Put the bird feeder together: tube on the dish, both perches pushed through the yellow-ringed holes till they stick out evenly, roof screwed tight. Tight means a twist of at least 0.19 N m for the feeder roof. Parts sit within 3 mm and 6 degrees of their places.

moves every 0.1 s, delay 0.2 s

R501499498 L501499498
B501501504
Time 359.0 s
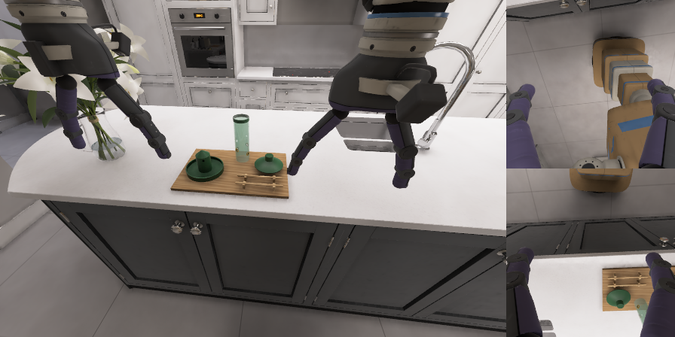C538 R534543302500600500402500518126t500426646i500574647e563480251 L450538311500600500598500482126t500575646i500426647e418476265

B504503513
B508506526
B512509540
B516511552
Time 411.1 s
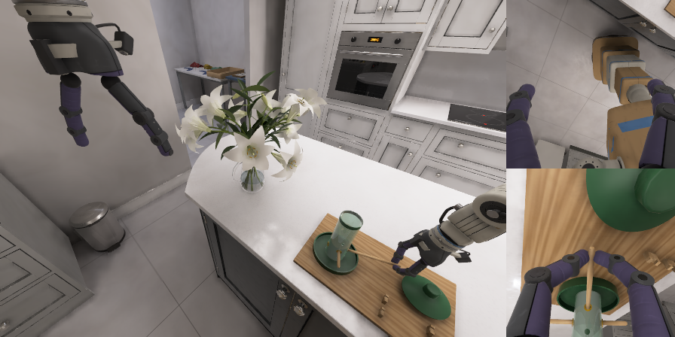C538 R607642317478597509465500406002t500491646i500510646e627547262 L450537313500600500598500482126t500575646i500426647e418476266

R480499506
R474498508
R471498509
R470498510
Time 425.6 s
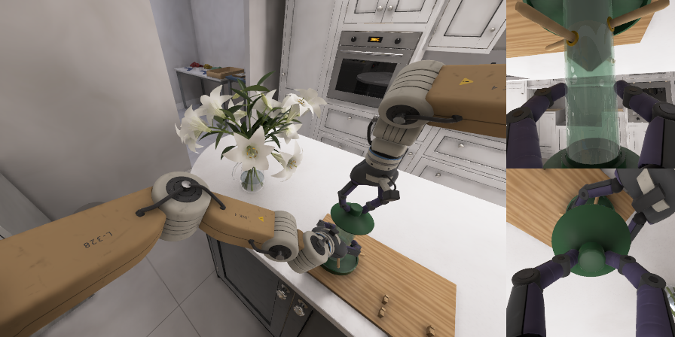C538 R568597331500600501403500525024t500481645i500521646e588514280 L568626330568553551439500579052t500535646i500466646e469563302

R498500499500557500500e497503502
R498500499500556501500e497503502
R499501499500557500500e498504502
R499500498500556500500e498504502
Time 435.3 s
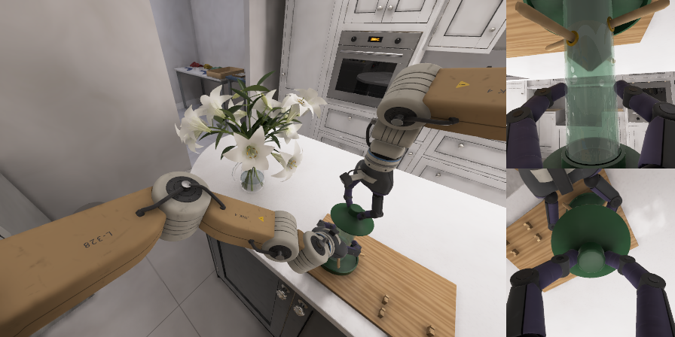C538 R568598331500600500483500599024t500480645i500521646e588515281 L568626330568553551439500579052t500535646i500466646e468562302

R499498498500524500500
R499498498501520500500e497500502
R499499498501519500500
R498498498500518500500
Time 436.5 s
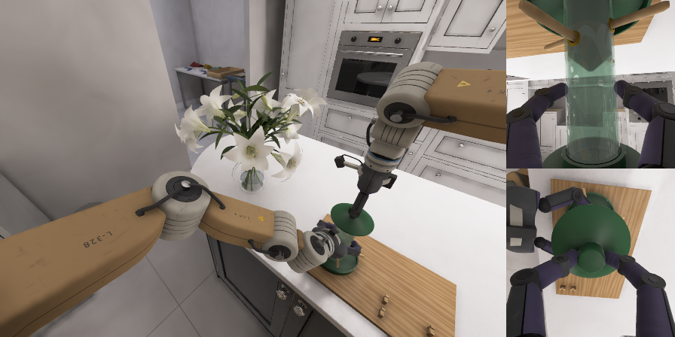C538 R568598331500600500562500579024t500480645i500521646e589518281 L568626330568553551440500580052t500535646i500467646e468562302

hold
Rt500525489i500464481 Lt500475493i500535489
Rt500512496i500481493 Lt500488498i500517497
Rt500499500i500500501 Lt500501500i500500501
Rt500498500i500502500 Lt500502500i500498500
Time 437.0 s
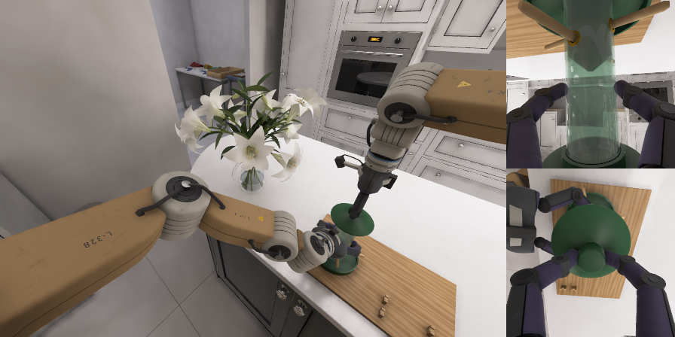C538 R568598331500600500562500578024t500480645i500521646e589518282 L568626330568553551440500580052t500535646i500466646e468562302

Rt500496500i500504500 Lt500504500i500496500
R498499498t500492500i500508500 Lt500511500i500489500
Rt500491500i500509500 Lt500512500i500486500
Rt500494500i500506500 Lt500508500i500490500
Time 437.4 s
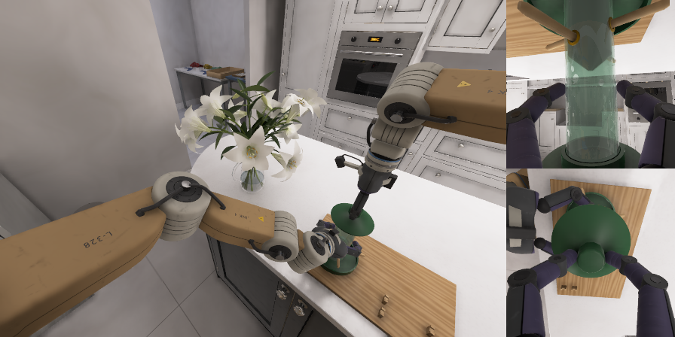C538 R568598331500600500563500578031t500476645i500524646e589518282 L568626330568553551439500580060t500539646i500463646e468562302

Li500496500
Rt500500501
hold
R499496498 L496497498
R499491498 L493494495
R498482498 L487489490
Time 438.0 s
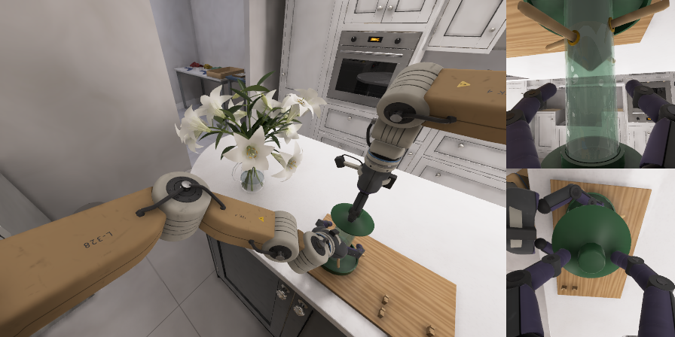C538 R568598331500600500563500578046t500469646i500531646e589518282 L568626330568553551439500579080t500549646i500452647e469563302

R498472498e487482496 L480484485
R498467498e483477494 L475480482
R498465498e481477493 L474479481
R499471498e483483494 L479482484
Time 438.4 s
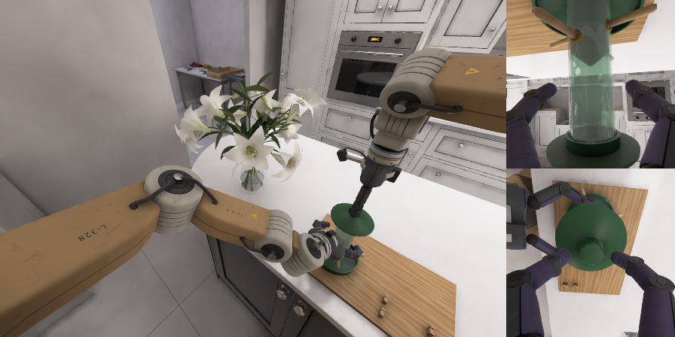C538 R568592331500600500563500578046t500469646i500531646e587514280 L563623327568553551439500579080t500549646i500452647e464560305

R499479498 L486488489
R499488498 L492493493
hold
R500499498 L499498499
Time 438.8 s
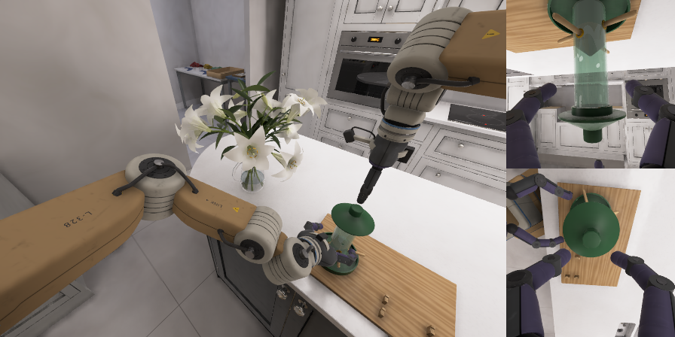C538 R568580331500600500563500578046t500469646i500531646e582505277 L555616321568553551439500579080t500549646i500452647e458557309

hold
hold
hold
hold
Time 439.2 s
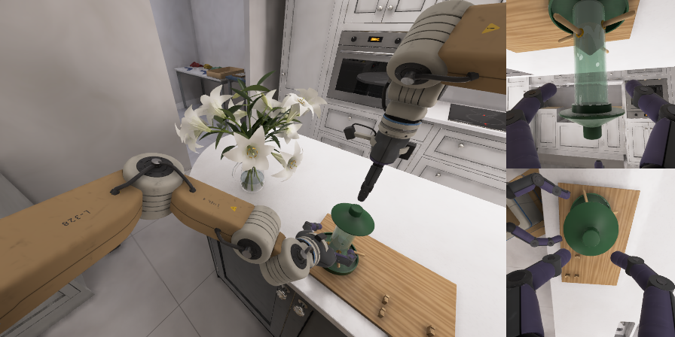C538 R568579331500600500563500578046t500469646i500531646e581505277 L554615320568553551439500579080t500549646i500452647e457557309

R499500497
hold
hold
hold
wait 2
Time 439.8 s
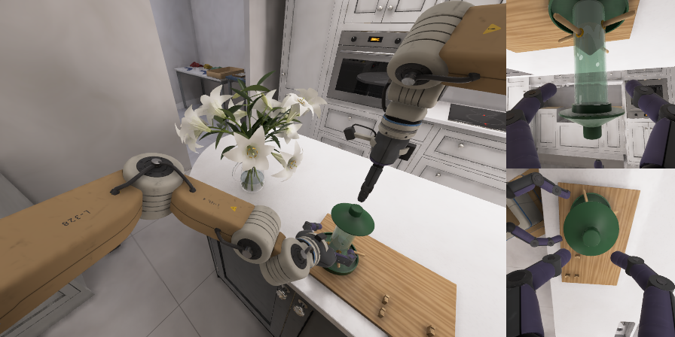C538 R568579331500600500563500578046t500469646i500531646e582505277 L554615320568553551439500579080t500549646i500452647e457557309

hold
hold
hold
hold
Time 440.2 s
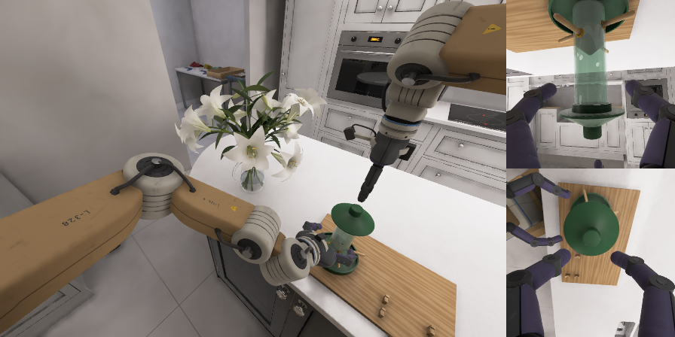C538 R568579331500600500563500578046t500469646i500531646e582505277 L554615320568553551439500579080t500549646i500452647e457557309

hold
hold
hold
hold
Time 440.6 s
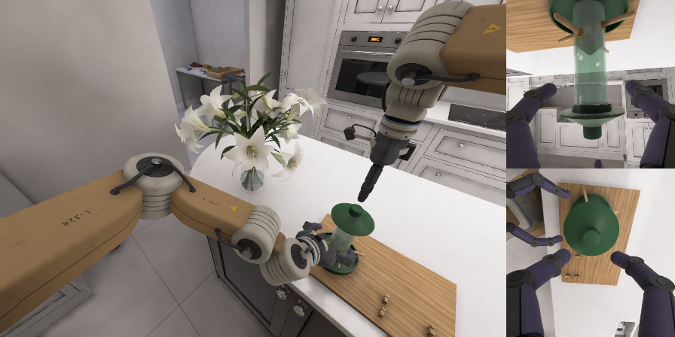C538 R568579331500600500563500578046t500469646i500531646e582505277 L554615320568553551439500579080t500549646i500452647e457557309

done
